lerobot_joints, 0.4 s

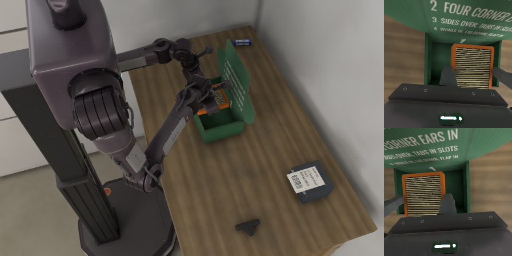R joints 8 5 -46 94 4 -76 41, 461 44 133, 36 13 -92, 6 -99 -11, 0. L joints -13 -1 1 109 -21 -74 21, 459 175 133, 37 -11 -92, -3 -99 11, 0. Torso joints 940. Base. Camera 122 -736 1235, 17 54 -82, 95 -30 0
{"right_j1.pos": 8.1, "right_j2.pos": 5.0, "right_j3.pos": -45.6, "right_j4.pos": 94.3, "right_j5.pos": 4.1, "right_j6.pos": -76.0, "right_j7.pos": 40.5, "right_grip.pos": 0, "left_j1.pos": -12.7, "left_j2.pos": -0.9, "left_j3.pos": 0.5, "left_j4.pos": 109.5, "left_j5.pos": -21.4, "left_j6.pos": -73.6, "left_j7.pos": 20.5, "left_grip.pos": 0, "t1.pos": 940.2, "forward.pos": 0.0, "left.pos": 0.0, "turn_left.pos": 0.0}

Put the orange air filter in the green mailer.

{"right_j1.pos": 10.3, "right_j2.pos": 1.5, "right_j3.pos": -42.9, "right_j4.pos": 83.8, "right_j5.pos": 2.2, "right_j6.pos": -68.8, "right_j7.pos": 39.4, "right_grip.pos": 0, "left_j1.pos": -7.8, "left_j2.pos": 1.7, "left_j3.pos": -1.0, "left_j4.pos": 99.4, "left_j5.pos": -21.0, "left_j6.pos": -67.7, "left_j7.pos": 22.1, "left_grip.pos": 0, "t1.pos": 939.7, "forward.pos": 0.0, "left.pos": 0.0, "turn_left.pos": 0.0}
